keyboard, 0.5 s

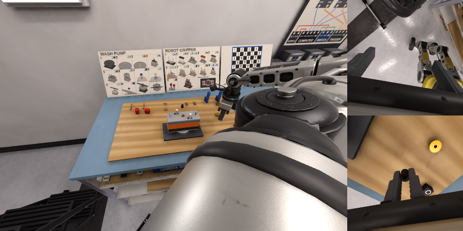R 245 423 418, 0 100 0, 54 0 84, 15. L -423 115 -207, 0 100 0, 63 0 77, 110. Base. Head -51 45. Camera 503, 0 70 71, 100 0 0

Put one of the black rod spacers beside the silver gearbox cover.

R> a95 r81 s19 q17 x15
